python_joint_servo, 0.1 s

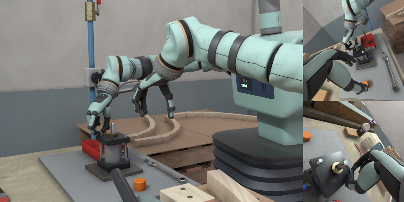R joints 79 44 -62 96 82 -73 52, 566 -40 114, 0 -1 -100, 79 61 -1, 3, tips 14 26 90, 15 48 92, 6 37 54. L joints 67 69 -42 116 117 -76 37, 457 131 200, -19 -17 -97, -66 75 0, 60, tips 12 -3 104, 20 -76 105, 5 -75 105. Torso joints 222. Base. Camera 705 865 346, -30 -94 -15, -95 31 0
right.servo_j([1.371, 0.770, -1.090, 1.668, 1.436, -1.267, 0.910])
right.gripper.move(0.003)
right.move_thumb(0.014, 0.026, 0.090)
right.move_index(0.015, 0.048, 0.092)
right.move_middle(0.006, 0.037, 0.054)
left.servo_j([1.163, 1.198, -0.729, 2.027, 2.042, -1.319, 0.647])
left.gripper.move(0.060)
left.move_thumb(0.012, -0.003, 0.104)
left.move_index(0.020, -0.076, 0.105)
left.move_middle(0.005, -0.075, 0.105)
torso.move(0.222)
base.move(0.000, 0.000, 0.000)

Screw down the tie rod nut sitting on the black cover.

right.servo_j([1.412, 0.741, -1.146, 1.722, 1.325, -1.466, 1.423])
right.gripper.move(0.000)
right.move_thumb(0.015, 0.035, 0.087)
right.move_index(0.017, 0.038, 0.087)
right.move_middle(0.006, 0.038, 0.053)
left.servo_j([1.163, 1.199, -0.729, 2.029, 2.041, -1.318, 0.648])
left.move_middle(0.005, -0.076, 0.105)
